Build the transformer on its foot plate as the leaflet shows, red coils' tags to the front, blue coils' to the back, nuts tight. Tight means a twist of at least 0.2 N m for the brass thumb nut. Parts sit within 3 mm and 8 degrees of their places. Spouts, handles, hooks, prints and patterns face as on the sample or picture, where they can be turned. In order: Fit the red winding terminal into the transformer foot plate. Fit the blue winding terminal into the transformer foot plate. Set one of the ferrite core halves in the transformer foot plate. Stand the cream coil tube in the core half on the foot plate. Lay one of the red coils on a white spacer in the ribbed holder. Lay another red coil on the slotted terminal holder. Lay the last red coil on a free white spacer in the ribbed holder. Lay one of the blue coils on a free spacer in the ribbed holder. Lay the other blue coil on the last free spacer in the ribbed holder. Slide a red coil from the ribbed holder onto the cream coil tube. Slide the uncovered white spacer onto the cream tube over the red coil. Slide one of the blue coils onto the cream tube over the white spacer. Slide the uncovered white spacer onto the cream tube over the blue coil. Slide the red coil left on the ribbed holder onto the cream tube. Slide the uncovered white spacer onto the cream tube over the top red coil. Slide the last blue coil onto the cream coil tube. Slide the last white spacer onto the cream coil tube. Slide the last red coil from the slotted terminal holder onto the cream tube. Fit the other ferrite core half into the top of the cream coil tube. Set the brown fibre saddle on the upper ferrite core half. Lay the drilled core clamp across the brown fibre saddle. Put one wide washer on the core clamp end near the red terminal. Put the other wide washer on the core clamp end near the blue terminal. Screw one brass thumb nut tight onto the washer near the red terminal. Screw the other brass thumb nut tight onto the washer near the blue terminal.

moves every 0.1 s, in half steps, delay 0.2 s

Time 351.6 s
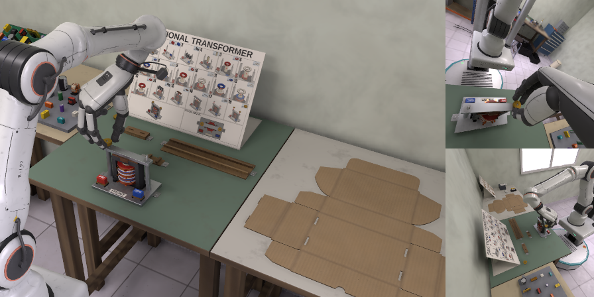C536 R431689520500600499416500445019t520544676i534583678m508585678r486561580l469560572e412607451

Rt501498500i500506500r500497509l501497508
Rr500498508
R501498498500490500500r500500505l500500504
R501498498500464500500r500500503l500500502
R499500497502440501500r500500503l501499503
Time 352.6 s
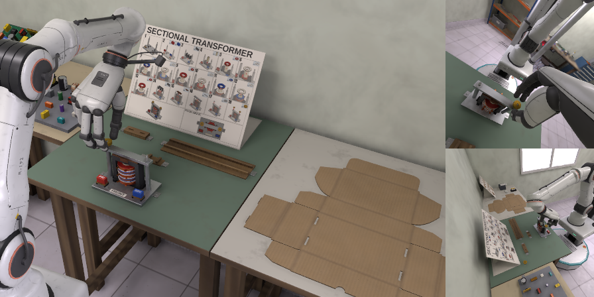C536 R431689520499600501470500405032t521540676i534593678m509593678r486557593l470556584e406608455

R499496497499394497500
R499498497501392498500
R499498497501394498500
R499496497501394498500
R499496497500392500500
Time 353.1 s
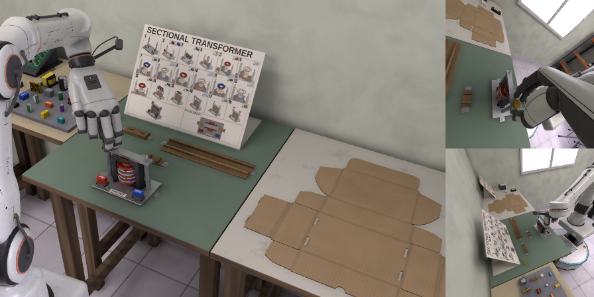C536 R430690520499600500566501425032t521540676i534593678m509593678r486557594l470556584e397601438

R500496496502394501500
R500498496503394499500
R500498496504396500500
R500498496504402501500
R500496496504416501500
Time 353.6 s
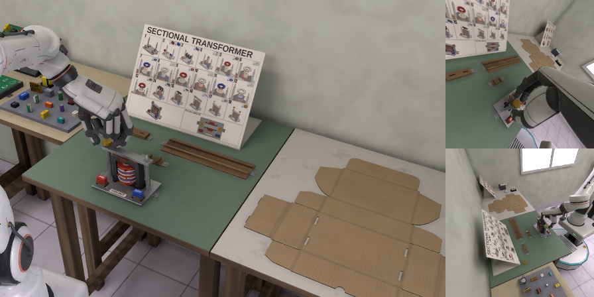C536 R430690519500600498599500517032t521540676i534593678m509593678r486557594l470556584e395599407

R499496497504436500500
R501496498504448500500
R501498498504450501500
R503498499504452501500
R503496499504456501500
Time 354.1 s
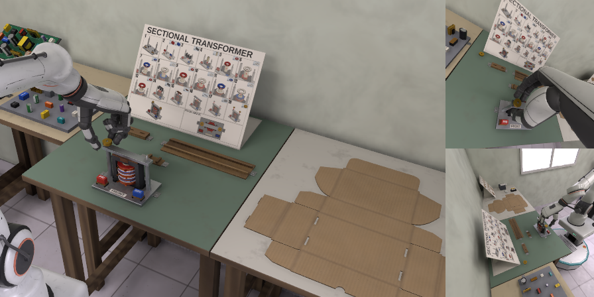C536 R430690519500600499566501576032t521540676i534593678m509593678r486557594l470556584e390602393

R503498499502460501500
R503498499501460503500
R503498499501460503500
R503498499504460501500
R502498501504458501500
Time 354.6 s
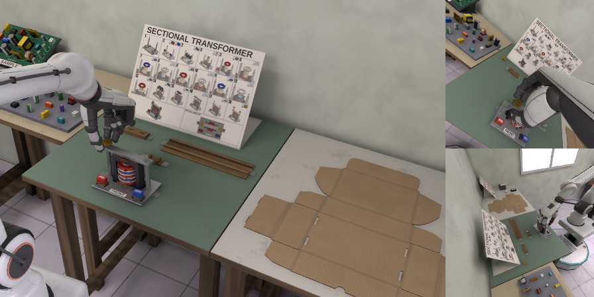C536 R430689519500600499529501596032t521540676i534593678m509593678r486557594l470556584e386602394

R502498501501456503500
R502498501501456503500
R502500501501458503500
R502498501501452503500
R502498501499442502500
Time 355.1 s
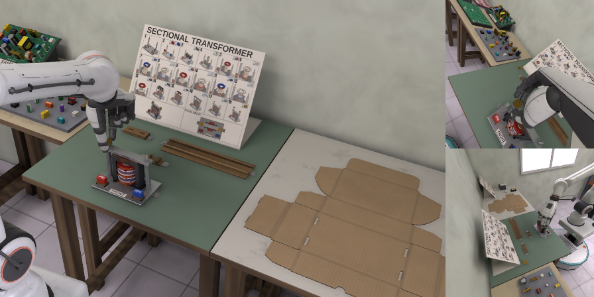C536 R430689519501600500488500599032t521540676i534593678m509593678r486557594l470556584e387600402

R503500499499438502500
R503500499499432502500
R502500501499422502500
R502500501497414503500
R502502501497408503500
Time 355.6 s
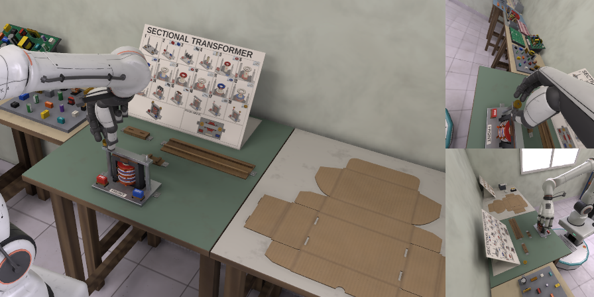C536 R430689519501600501434500575032t521540676i534593678m509593678r486557594l470556584e397599419

R502502501497406501500
R504504501497428501500
R506504502495454502500
R502504501495480502500
R500502500497494501500
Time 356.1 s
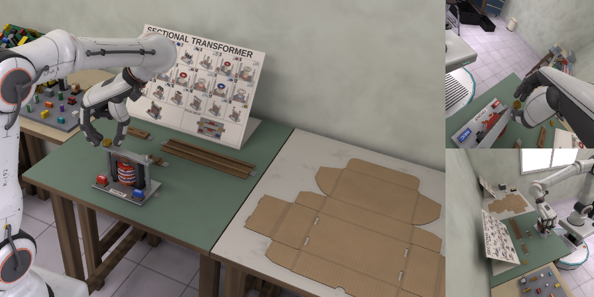C536 R431690519500600502400500509032t521540676i534593678m509593678r486557594l470556584e410602438

R499498497498500499500
hold
hold
R501500498t500502500i500497500m500498500
Rt500504500i500495500m500495500
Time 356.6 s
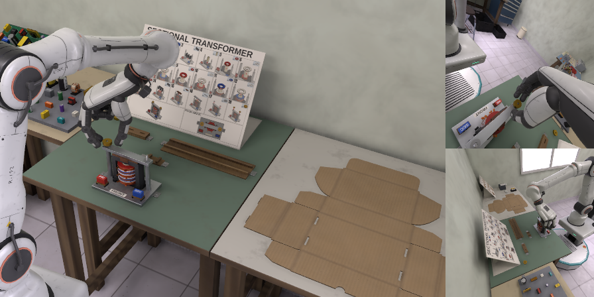C536 R431690520500600500400500503032t521540676i534593678m509593678r486557594l470556584e410603439

Ri500495500
Rt500503500i500495500m500495500
Rt500503500i500495500m500495500
Ri500494500m499500500
Rt500503501i500494500
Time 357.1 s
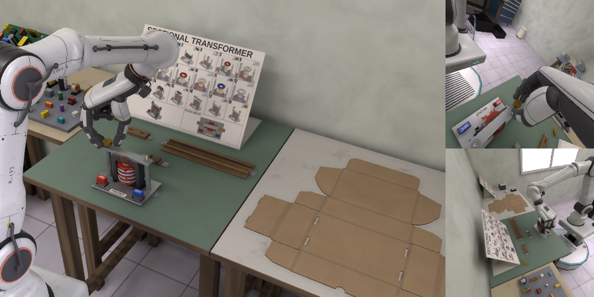C536 R431690520500600500400500503021t521545676i534586678m509588678r486557594l470556584e410603440

Rt500503500i499500499
Rt500504500m500501500
Ri499494498m500498499r500500499
Rt501510497i499489498m500494498r500501496l501500497
Rt501513496i498487497m500492497r500500496l501501496
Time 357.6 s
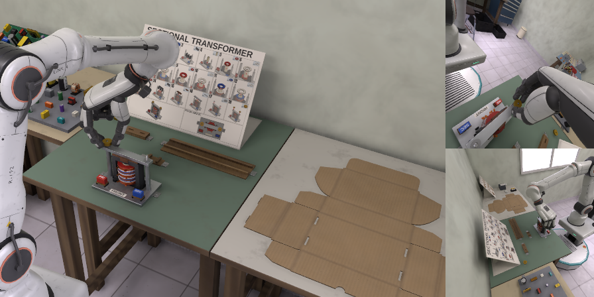C536 R431690519500600500400500503018t521548677i534585678m509589678r486557594l470556584e410603440

R501498498500504500500t501511496i498490497m500495498r500500496
R501498498500526500500t501512496m500495498r500500496l501501496
R501498498500552500500t502514496i498490497m500494498r500500496
R501498498501576498500t503516495i497489497m500493498r500501496l500501497
R499498497503590499500t504518494i497488496m500492497r500501496l500501497
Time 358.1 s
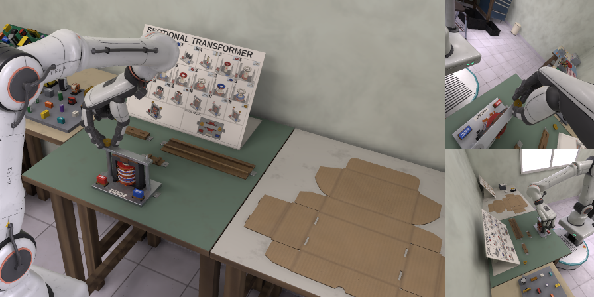C536 R431690519500600499403500524014t519549676i535582678m509586677r486557587l470557578e408601435

R500498496503592499500r500501496l500501497
R501498498503586497500r499501496l500501497
R501498498503578497500t505518495r499501497l500501497
R501498498503568497500
R501498498501562496500r500502498
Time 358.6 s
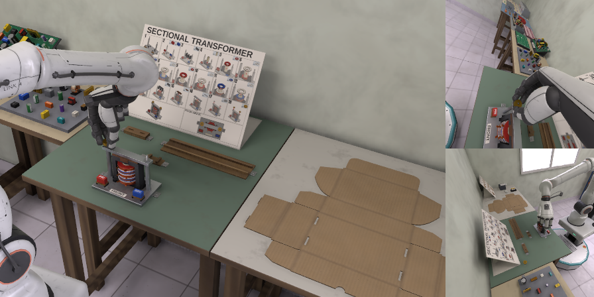C536 R431690519499600499451500587014t520549676i535582679m509586677r486559582l469559574e394599414

R501498498501560496500
R501498498501552496500
R501500496501544496500
R501500498501540496500
R501500498499540497500
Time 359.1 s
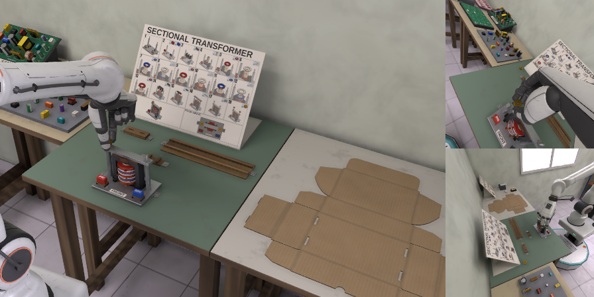C536 R430690519499600500503500600014t520549676i535582679m509586677r486560580l469559573e386601399

R501500498499540497500
R501500498499542497500
R501500496499540497500
R503500499498540499500
R503500499498540499500
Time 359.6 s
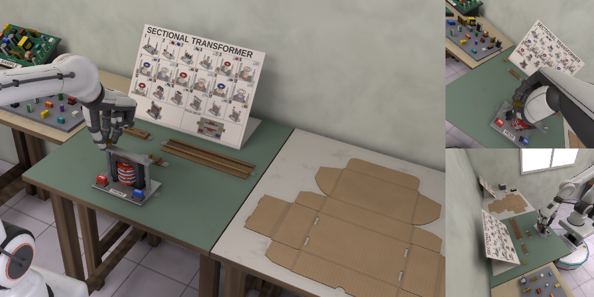C536 R430690519500600500541500591014t521549676i535583679m509586677r486560580l469559573e387602393

R501500496499542497500
R501500498499548497500
R503500499498554499500
R503500499498558499500
R503500499498566499500
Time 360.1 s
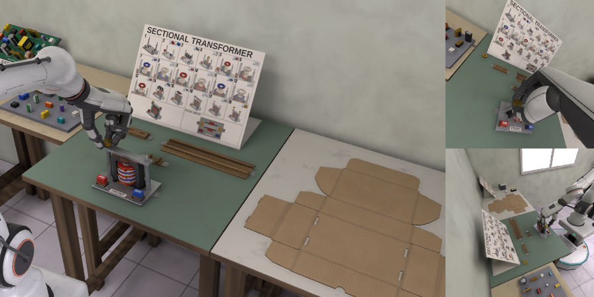C536 R430690519499600501576500565014t521549676i535583679m509586677r486560580l469559573e392602395

R503500499496582499500
R503500499496596499500m499494498r499501499
R503500499496602500500
R503500499497604501500
R503500499497604501500
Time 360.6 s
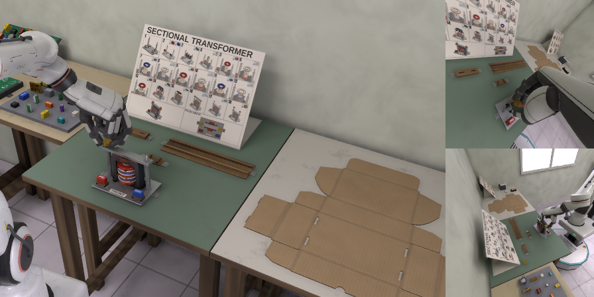C536 R430690520500600502600500491014t522548677i535582679m508584677r485561580l469559572e396599417

R505500498495604502500
R503500497497604503500
R503500497497604501500t504520493m501497498
R503500497497604503500
R503500497499604504500
